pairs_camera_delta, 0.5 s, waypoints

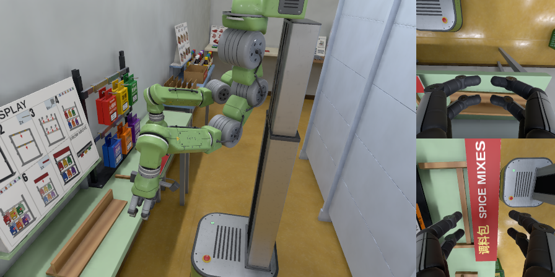R -225 49 1198, -5 88 46, 99 10 -8, 83, tips 18 -50 147, 18 50 147, -18 50 147, -18 -50 146. L -197 221 818, -22 85 47, -14 45 -88, 15, tips 18 15 130, 18 -15 131, -18 -15 131, -18 16 131. Base. Camera 698, 6 -88 -47

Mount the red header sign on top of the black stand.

R: position x=-6 y=+56 z=+31 rotation rx=+0.0 ry=+0.0 rz=+0.1 grip=+1 thumb thumb_x=+0 thumb_y=+0 thumb_z=+0 index index_x=+0 index_y=+0 index_z=+0 middle middle_x=+0 middle_y=+0 middle_z=+0 ring ring_x=+0 ring_y=+0 ring_z=+0 | L: position x=+0 y=+0 z=+0 grip=-1 thumb thumb_x=+0 thumb_y=+0 thumb_z=+0 index index_x=+0 index_y=+0 index_z=+0 middle middle_x=+0 middle_y=+0 middle_z=+0 ring ring_x=+0 ring_y=+0 ring_z=+0 | base forward=+0 left=+0 turn_left=+0.0
